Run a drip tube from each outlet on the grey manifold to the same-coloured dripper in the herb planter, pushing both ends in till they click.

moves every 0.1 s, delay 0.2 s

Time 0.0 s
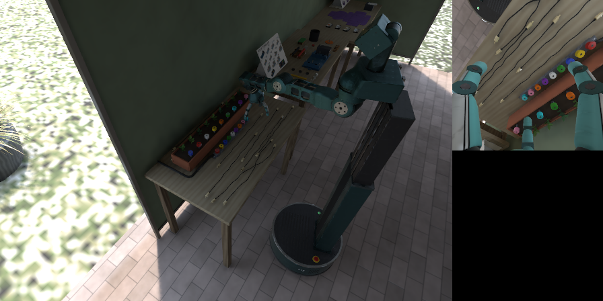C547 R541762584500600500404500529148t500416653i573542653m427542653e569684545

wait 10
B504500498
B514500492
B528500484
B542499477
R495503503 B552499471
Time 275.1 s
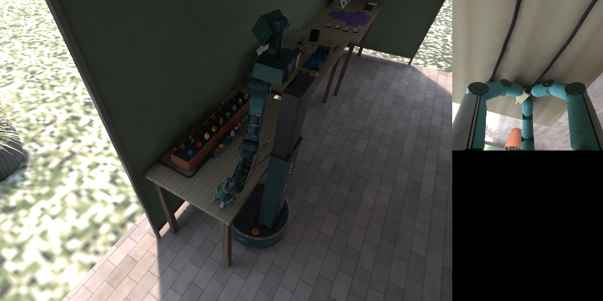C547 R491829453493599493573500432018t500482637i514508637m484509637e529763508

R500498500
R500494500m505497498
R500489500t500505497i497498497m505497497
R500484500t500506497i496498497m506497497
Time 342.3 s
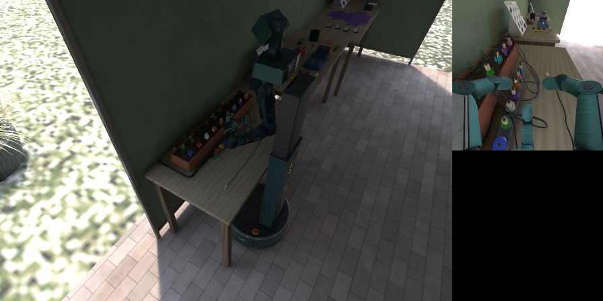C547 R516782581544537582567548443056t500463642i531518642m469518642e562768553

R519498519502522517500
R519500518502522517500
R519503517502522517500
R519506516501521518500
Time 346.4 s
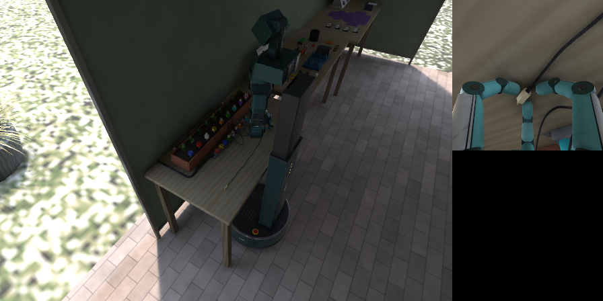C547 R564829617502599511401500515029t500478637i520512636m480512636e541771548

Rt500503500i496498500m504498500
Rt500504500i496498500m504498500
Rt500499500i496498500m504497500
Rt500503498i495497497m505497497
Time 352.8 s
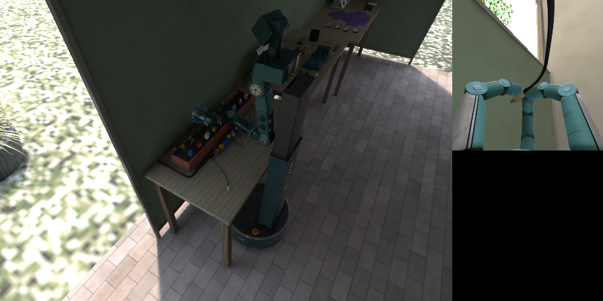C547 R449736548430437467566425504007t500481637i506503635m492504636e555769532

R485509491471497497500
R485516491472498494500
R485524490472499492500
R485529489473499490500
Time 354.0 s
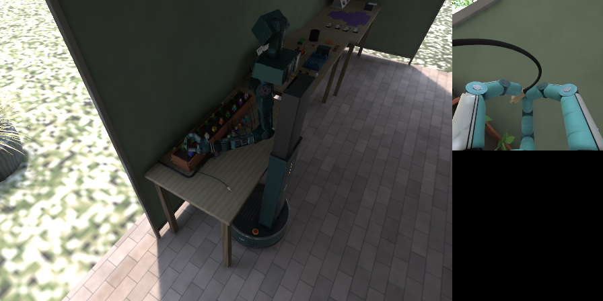C547 R435772533411473538546456577007t500481638i506503635m492504636e556770547

R506523502482509493500
R495515511488506497500
R491509513494503500500
hold
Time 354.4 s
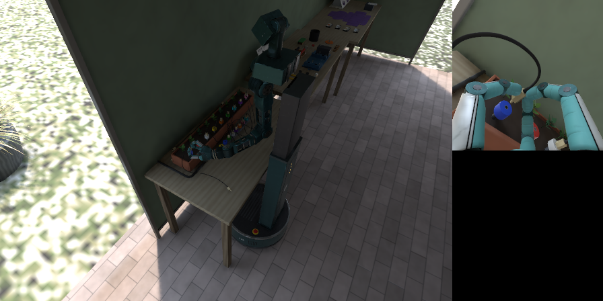C547 R439786531414498552550472582007t500481638i506503635m492504636e553770549

hold
hold
hold
hold
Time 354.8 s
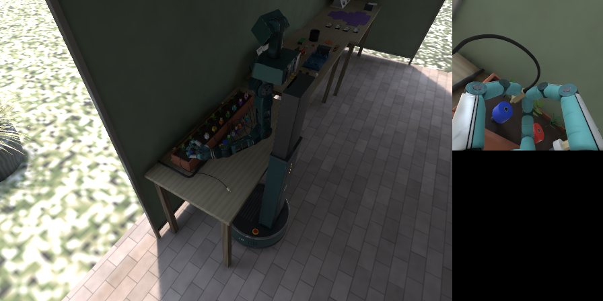C547 R437788534415500553551475582007t500481638i506503635m492504636e552770548

hold
hold
R500500501
hold
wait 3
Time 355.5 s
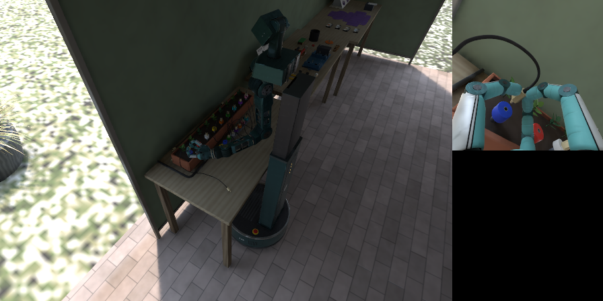C547 R437788534415500553551475582007t500481638i506503635m492504636e552770548

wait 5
R501504500503500498500
R502508499506501497500
R502509499
R501507499502500500500
R500507500
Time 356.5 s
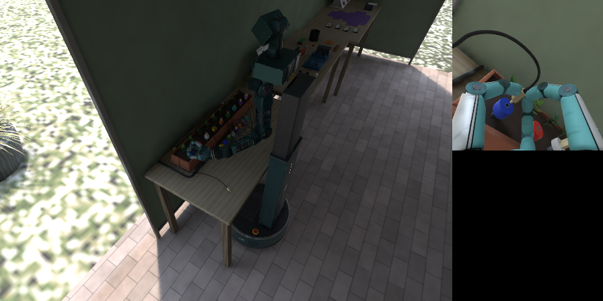C547 R437790534416499553551469580007t500481638i506503635m492504636e552770548

R500507500
R500507500
R500509500
R500512500t500528479i479488475m523487473
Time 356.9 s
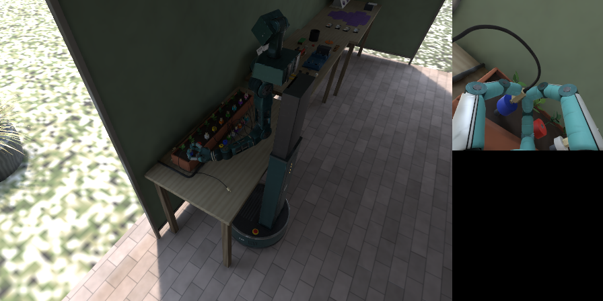C547 R438792534415498553551468580007t500481638i506503635m492504636e551770548

R500514501
R500514501
R500514501
hold
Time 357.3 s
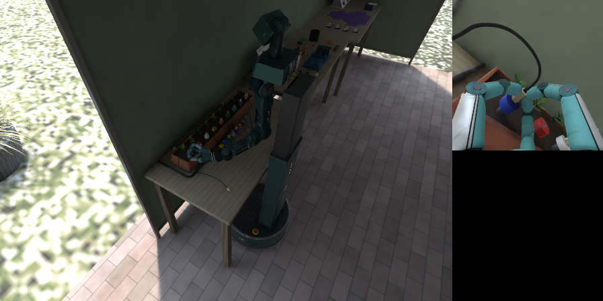C547 R438794534415497553552469580007t500481638i506504635m492504636e550770547

hold
hold
hold
hold
R500506500
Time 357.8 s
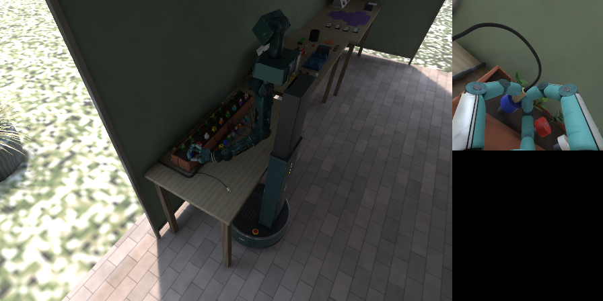C547 R437795534415497553552469580007t500481638i506504635m492504636e550770547

R501502500t500522485i482490481m519489480
R501501500t500508496i493496494m507496494
R501501499t500499500i501500500m499500500
R503500498t500499500i501501500
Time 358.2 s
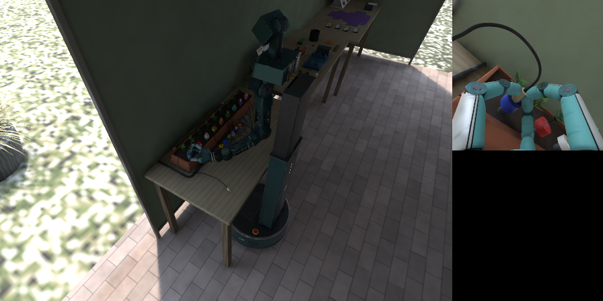C547 R437795534415499553551469580007t500481638i506504635m492504636e550770547

R504498498t500499500i502501500m498501500
Rt500499499i502501500m498501500
R501499499t500496499i506504500m493504500
Rt500494498i511506500m490506500
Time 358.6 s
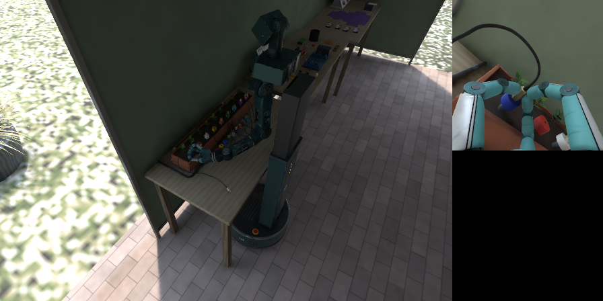C547 R438794533415499553551469580011t500478639i508504636m491505636e551770548

Rt500498499m492505500
Rt500502499
Rt500504500i503502501
Rt500503500
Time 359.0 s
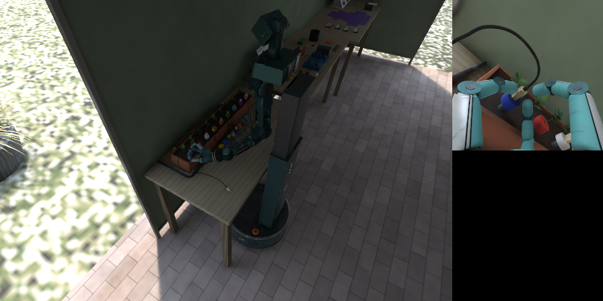C547 R439794533415499553551469580028t500474637i517510636m482510636e551770548

R500499500t500499500i503502501m498501500
R504497498t500499500i502501500
R509495495t500498500i502501500m498501500
R513493492t500497500i503502500m496502500
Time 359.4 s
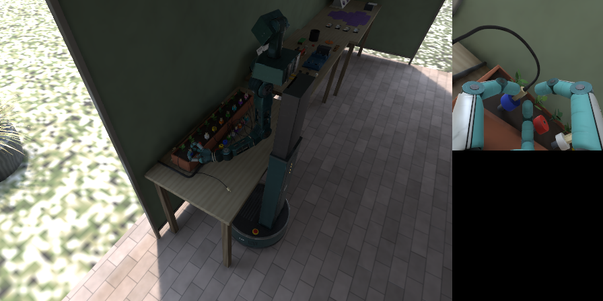C547 R439794533415499553551469580030t500476637i520511637m481511636e551770548

R516490490t500498500i502501500m498501500
R518489489t500494500i506503500m494503500
R519489488501500500500t500498500i502501500m498501500
R516490487506497501500t500494501i506503501m494503501
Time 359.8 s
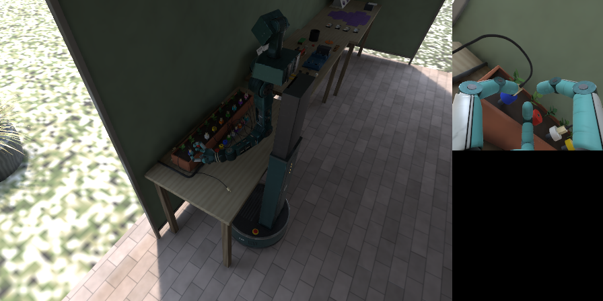C547 R444791529415499553551469580036t500474637i523513637m478513636e553770551

R512490485513494503500t500493504i507504505m493504505
R510491483520491504500t500494504
R509491481524490505500i504502504m496502504
R509492480525489507500
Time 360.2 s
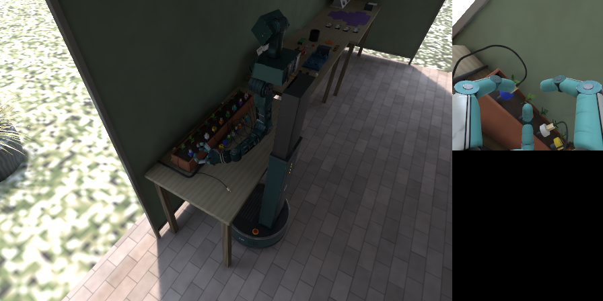C547 R451786523413491548547460579051t500466639i529517639m471517639e554769555

R508492480526488508500
R508493480526488508500
R507493480526489508500
R507494480525490509500t500499501
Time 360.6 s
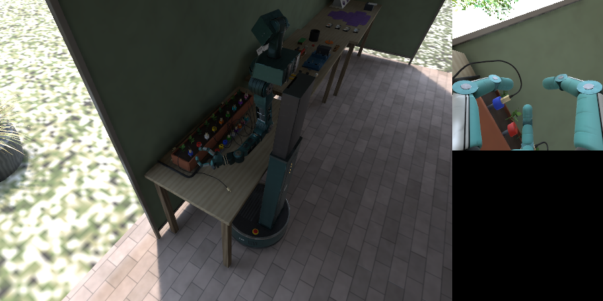C547 R454782514409468525540437566056t500465641i532518642m468518642e555768558

R507494480525490509500
R507496480526490509500
R506496480526490510500
R505497480525490510500
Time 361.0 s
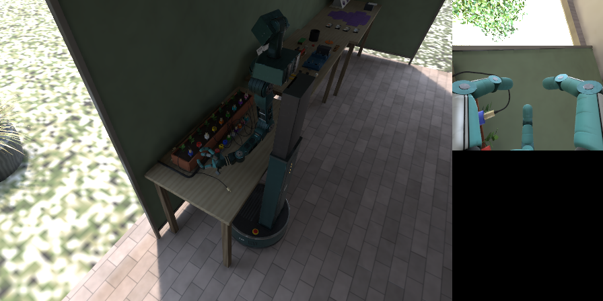C547 R457779505412453496541421545056t500464642i532518642m468518642e557768559

R504497481525490510500
R504498482526490510500
R503498483526491511500
R501499484525491511500
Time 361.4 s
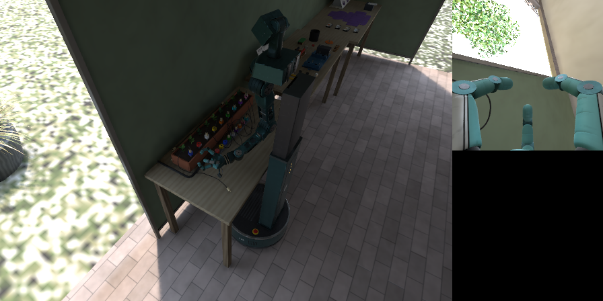C547 R459777496422448465548415520056t500464642i532518642m468518642e560767558

R499499486525491510500
R498500488526491510500
R498501489526491510500
R498501491525491510500
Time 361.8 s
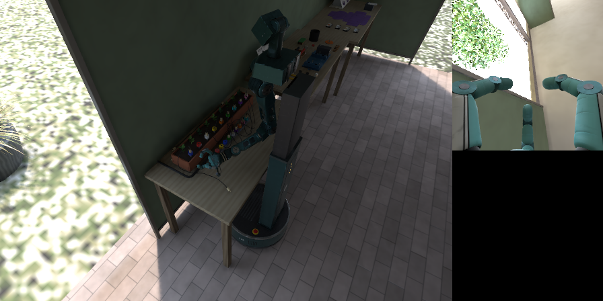C547 R460777488436456437560420496056t500464642i532518642m468518642e562767555

R498502493525491510500
R499504495525490510500
R501505496526490509500
R502506497526489509500
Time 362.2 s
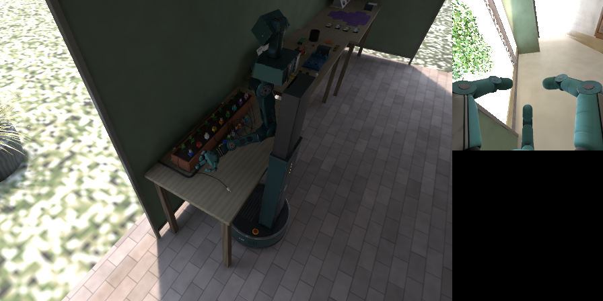C547 R460779484451476416572435477056t500464642i532518642m468518642e562768550

R503508498526489508500
R505509498525488508500
R508510498525488507500t500501499i499500500m501500500
R510511499525487507500i499500499m501500499
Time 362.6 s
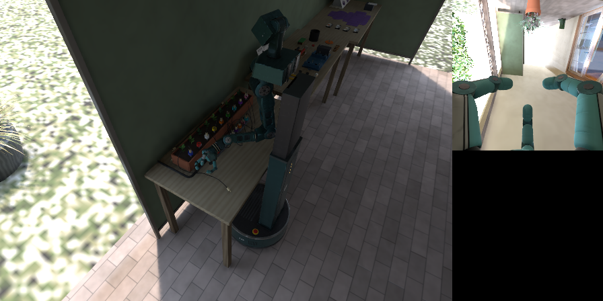C547 R461783483466505406583455468056t500464642i532518642m468518642e560769547

R512512499524486506500t500502497i498499497m502499497
R513513499524485506500t500504498i495497498m505497498
R515513499524484506500t500500499i499499497m501499497
R517514499523484506500t500503498i498499499m502499499
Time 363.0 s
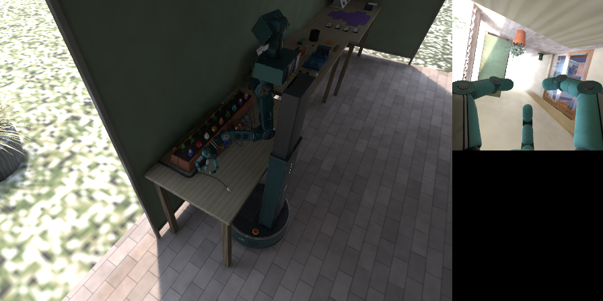C547 R466788482483536408593474473053t500466640i530517640m470517640e557769546

R518513499523483507500t500506499i491495496m509495496
R519513499522482507500t500499500i499500498m501500498
R520513498522481506500t500502498i498499498m502499498
R521513498521481506500t500497500i500500499m500500499
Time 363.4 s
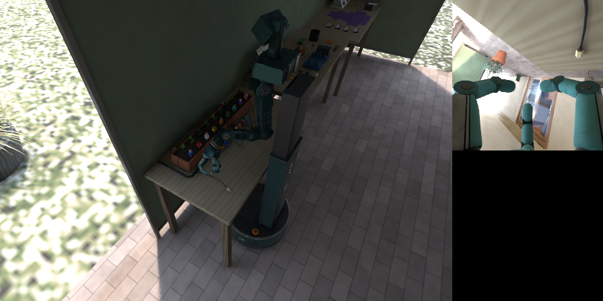C547 R474795482498565424599491490041t500470638i525514637m476514637e554770546

R521512498520481507500t500503499i493496497m507496497
R522512498519480507500t500502499i499499500m501499500
R523511498519479507500t500503499i499499501m501499501
R524512498519479508500t500502499i500500501m500500501
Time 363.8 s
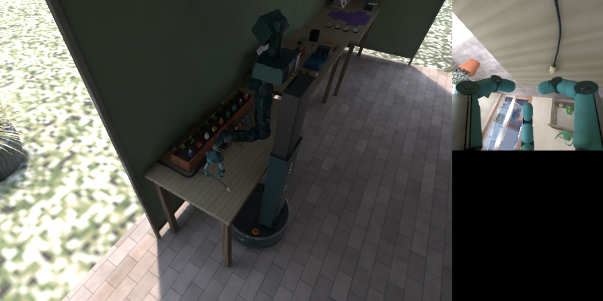C547 R483801482509585448599499516037t500470638i522513635m478513635e550770547

R523513497518479508500t500505498i495497498m505497498
R522514497516479507500t500501500i499500500m501500500
R521515497513480507500t500505498i494497497m506497497
R517518499510484506500t500501501i502501502m498501502
